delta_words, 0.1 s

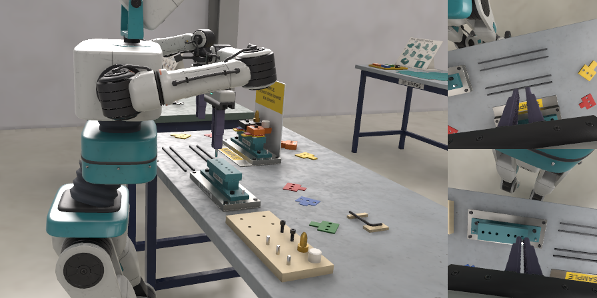R 1 417 1488, 0 100 0, -37 0 93, 7. L -62 394 1780, 0 100 0, -32 0 95, 17. Base. Camera 546, 1 28 96, 100 -5 0

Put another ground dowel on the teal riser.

R right 1 down 3 near 1 close 7 L right 0 B500500500
